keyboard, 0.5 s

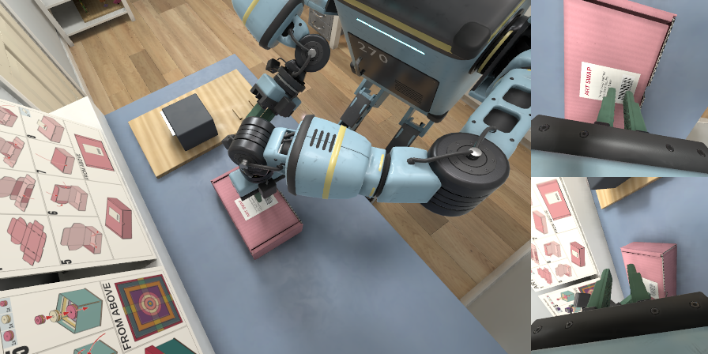R -67 519 402, -67 62 -41, 54 78 31, 25. L -43 599 271, 0 100 1, 86 -1 50, 14. Camera 687, -5 88 47, 100 6 0

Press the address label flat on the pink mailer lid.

R> a1 z35 L> d40 r50 s68 z46
